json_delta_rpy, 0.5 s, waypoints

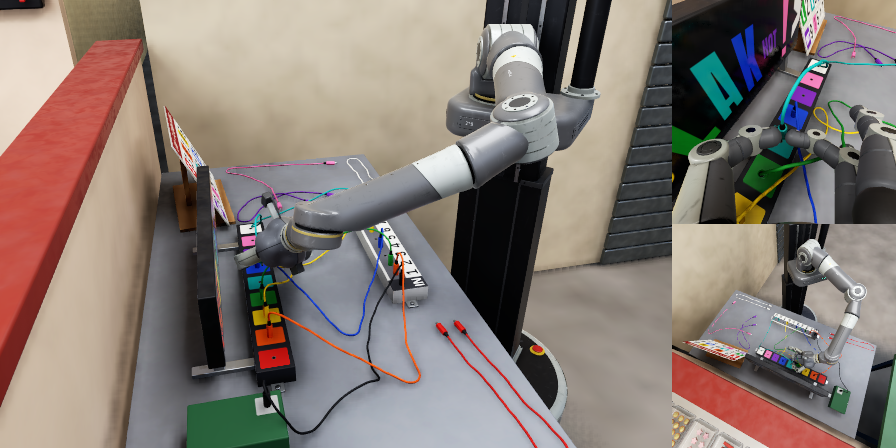R 609 -308 910, -29 -74 -61, -93 36 0, 4, tips 0 -15 160, 30 94 176, 0 12 160, -30 94 176. Base. Camera 1370 367 1535, -74 -47 -48, -53 85 -1

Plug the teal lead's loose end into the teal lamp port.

{"arm": {"position": {"x": 0.3, "y": 0.7, "z": -24.7}, "rotation": {"roll": 0.0, "pitch": -0.1, "yaw": 0.5}, "grip": 0.00, "thumb": {"thumb_x": 0.0, "thumb_y": 20.7, "thumb_z": -15.5}, "index": {"index_x": 0.0, "index_y": -0.3, "index_z": 0.1}, "middle": {"middle_x": 0.0, "middle_y": -28.8, "middle_z": -21.4}, "ring": {"ring_x": 0.0, "ring_y": 0.0, "ring_z": -0.1}}, "base": {"forward": 0.0, "left": -0.1, "turn_left": 0.0}}
